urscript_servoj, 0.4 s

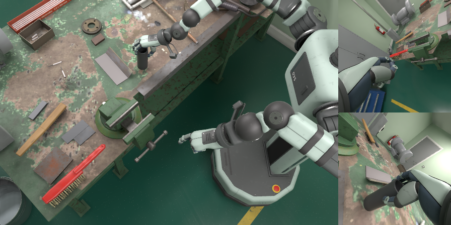R joints 115 32 36 85 22 22 -34, 677 -255 949, 29 -2 -96, 96 -7 29, 42, tips 13 14 104, 18 67 105, 3 70 105, -10 67 102. L joints 156 43 47 109 61 -12 -28, 507 241 1168, 2 -2 -100, -100 1 -2, 0, tips 28 -66 79, 24 -92 102, 4 -34 54, -8 -32 49. Torso joints 747. Camera 641 539 2002, -6 -44 -90, -100 3 5
servoj([1.9993, 0.5543, 0.6311, 1.4909, 0.3825, 0.3898, -0.5897]) # right
rq_move(123) # right
set_thumb([0.013, 0.014, 0.104]) # right
set_index([0.018, 0.067, 0.105]) # right
set_middle([0.003, 0.070, 0.105]) # right
set_ring([-0.010, 0.067, 0.102]) # right
servoj([2.7255, 0.7568, 0.8210, 1.9074, 1.0643, -0.2086, -0.4944]) # left
rq_move(255) # left
set_thumb([0.028, -0.066, 0.079]) # left
set_index([0.024, -0.092, 0.102]) # left
set_middle([0.004, -0.034, 0.054]) # left
set_ring([-0.008, -0.032, 0.049]) # left
set_torso([0.747])

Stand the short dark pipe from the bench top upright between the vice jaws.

servoj([2.0000, 0.5585, 0.6319, 1.4923, 0.3792, 0.3858, -0.5889]) # right
rq_move(178) # right
set_thumb([0.016, 0.049, 0.091]) # right
set_index([0.017, 0.044, 0.100]) # right
set_middle([0.003, 0.057, 0.102]) # right
set_ring([-0.010, 0.060, 0.101]) # right
servoj([2.6494, 0.9625, 0.7906, 2.0999, 0.8601, 0.0749, -0.4934]) # left
set_thumb([0.028, -0.065, 0.079]) # left
set_middle([0.004, -0.034, 0.053]) # left
